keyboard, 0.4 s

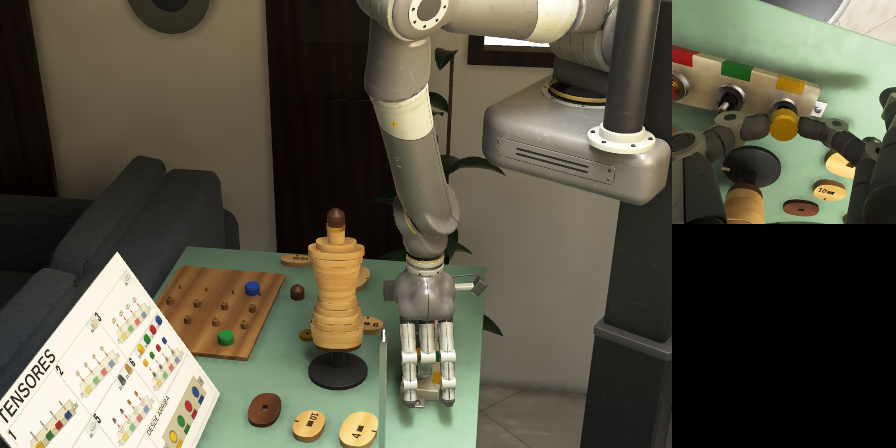R 131 924 1317, 0 100 0, 4 0 -100, 24, tips 0 -25 158, 30 104 172, 0 22 159, -30 104 172. Base. Camera 981, -1 45 89, 100 1 0

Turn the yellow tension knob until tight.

> f1 q14 z3 thumb 0 -7 2 index 0 7 -4 middle 0 11 3 ring 0 7 -4
